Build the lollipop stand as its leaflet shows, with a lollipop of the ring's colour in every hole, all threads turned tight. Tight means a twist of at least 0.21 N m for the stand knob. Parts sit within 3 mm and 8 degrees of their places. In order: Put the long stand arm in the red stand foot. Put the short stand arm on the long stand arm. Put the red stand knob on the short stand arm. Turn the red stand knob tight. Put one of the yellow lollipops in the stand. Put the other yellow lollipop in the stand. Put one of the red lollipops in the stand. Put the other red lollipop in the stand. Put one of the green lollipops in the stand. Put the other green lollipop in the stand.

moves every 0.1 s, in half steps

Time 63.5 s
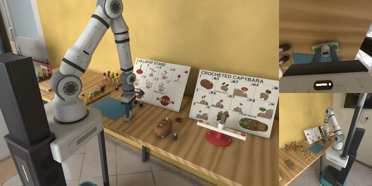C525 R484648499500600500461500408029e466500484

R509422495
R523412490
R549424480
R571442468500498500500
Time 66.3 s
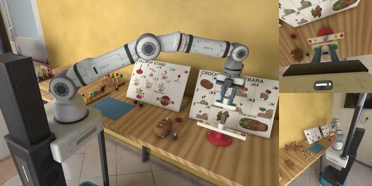C525 R603602447501600499577499436029e509538446

R500498500500500500500
R500500500
hold
R500502500
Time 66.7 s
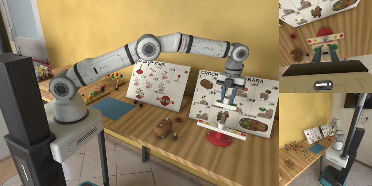C525 R603602447501600499577499436029e509538446

R500514500
R500528500
R500538500501500499500
R497538500
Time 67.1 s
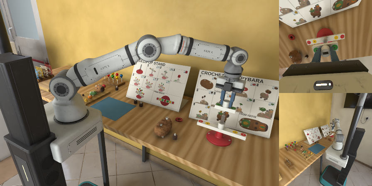C525 R603606447501600500577499436029e510539446

R499534499
R500528500
R500522500
R500516500
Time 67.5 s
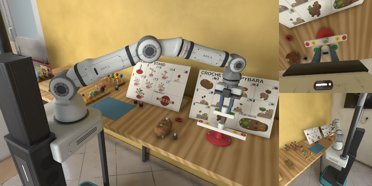C525 R603614447501600500577499436029e510540446

R500508500
hold
hold
R500514500
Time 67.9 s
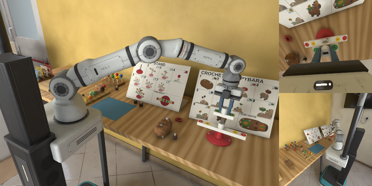C525 R603615447501600500577499436029e510541446

R500530500
R500540500
R499536499
R497528500
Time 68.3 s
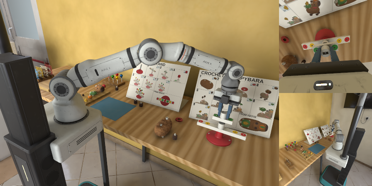C525 R603623447501600500577499436029e511543446

R500520500
R500510500
hold
R500500500
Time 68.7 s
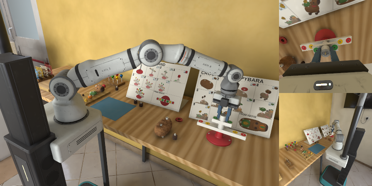C525 R603626447501600500577499436029e512544446

hold
R500500500500500500519
hold
hold
hold
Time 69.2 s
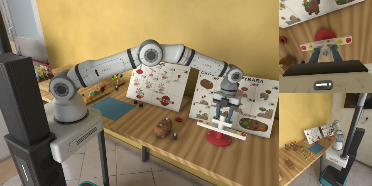C525 R603626447501600500577499436046e512544446

hold
hold
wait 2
R497474503
R490448509
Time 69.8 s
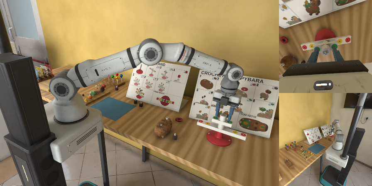C525 R602624448501600500577499436048e511543446

R469436528
R448440547
R433456563
R423476570
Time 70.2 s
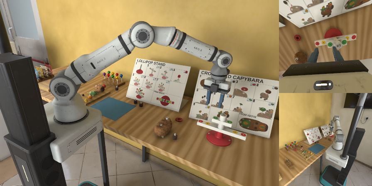C525 R590611459502600500577499436048e503526451

R421486574500494500500
R421486574500488503500
R420486573500486503500
R420488573501486501500
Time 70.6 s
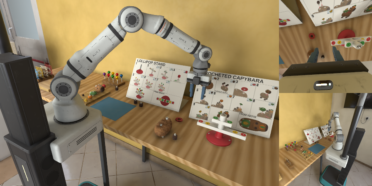C525 R573609475501600500582499443048e491512458

R421488574500484500500
R421486574500484500500
R421486574501486501500
R422486571500486503500
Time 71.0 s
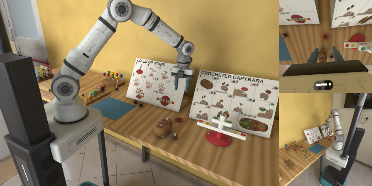C525 R556606491501600500588499453048e480503465

R423488573499484501500
R421488574500484500500
R420488573501486501500
R422486571501486501500
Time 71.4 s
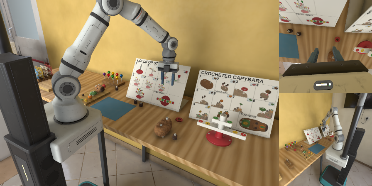C525 R539604508501600500593499463048e469497471

R423488573501484501500
R421488574501484501500
R421488574500486500500
R421490574500486500500
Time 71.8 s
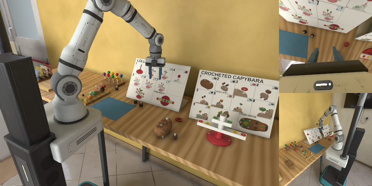C525 R522601524501600500596499474048e460493476

R420498573500486503500
R423508573500486503500
R423518573501484501500
R423524573501484501500
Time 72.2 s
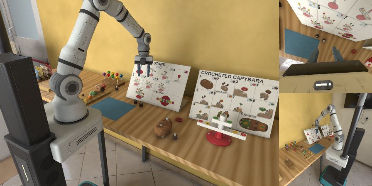C525 R507603538501600500599499484048e453493482

R423528570500486500500
R426530570500486500500
R426532570501484501500
R424530571501484501500
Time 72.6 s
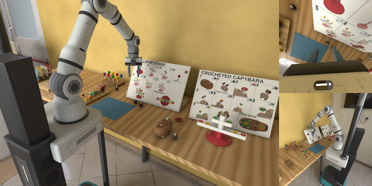C525 R488610556500600500600500496048e449495492

R423530570501486501500
R424530571501486501500
R426530570500486500500
R426530570500486500500
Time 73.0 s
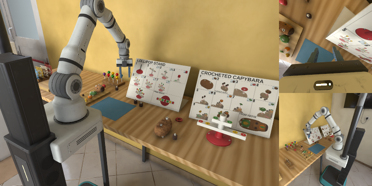C525 R472617571500600499600500507048e443501503

R423530570501484501500
R424530571501484501500
R424530571501486501500
R424530571501486501500
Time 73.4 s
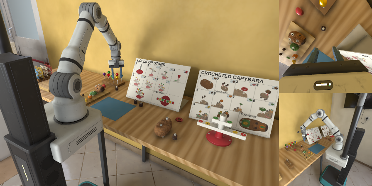C525 R455624587500600499598500518048e437508514

R426530570500486500500
R424530569500486500500
R423532570503486500500
R426532570503490500500
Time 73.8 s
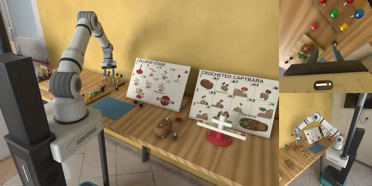C525 R438630603500600500596500529048e430518525

R429532567
R435534562
R451534544
R470532527
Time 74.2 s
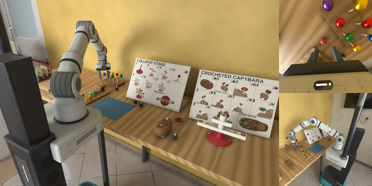C525 R426638614500600500596500529048e423531534

R487520512
hold
R500498500
hold
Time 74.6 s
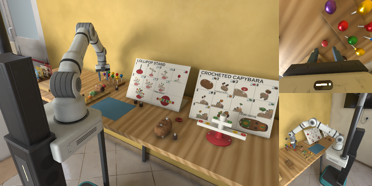C525 R425640615500600500596500529048e422534535

hold
hold
R496518501500498500500
R494538503
R496552504
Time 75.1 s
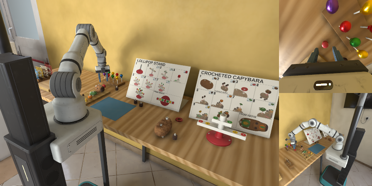C525 R424644616500600500595500530048e422536537

R499554501
R499546499
R500536500
R500520500
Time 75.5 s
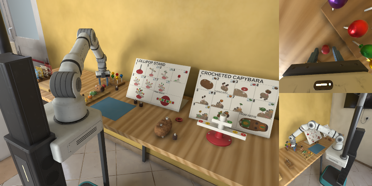C525 R424654616500600500595500530048e422543539

hold
hold
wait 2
R500500500500500500460
R500500500500500500460
